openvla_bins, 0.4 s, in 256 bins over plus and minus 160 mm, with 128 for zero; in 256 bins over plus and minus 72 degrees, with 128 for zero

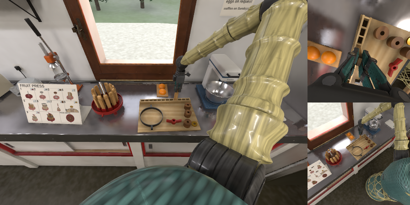R 193 -105 950, 1 71 71, 4 71 -71, 11. Base. Head -40 45. Camera 753, 0 -71 -71

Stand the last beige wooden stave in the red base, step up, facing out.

128 120 121 128 128 128 0 128 128 128 128 128
